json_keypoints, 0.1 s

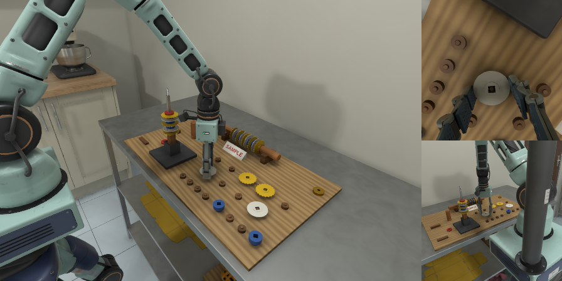R 481 -45 40, 0 0 -100, 70 71 0, 55. Base. Camera 92 -548 510, 54 68 -50, 79 -62 1
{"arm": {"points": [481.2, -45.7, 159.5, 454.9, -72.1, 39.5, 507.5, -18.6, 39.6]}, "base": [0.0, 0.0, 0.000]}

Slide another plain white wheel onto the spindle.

{"arm": {"points": [480.8, -45.6, 159.7, 457.3, -69.2, 39.6, 504.5, -21.2, 39.8]}, "base": [-0.1, 0.0, 0.000]}
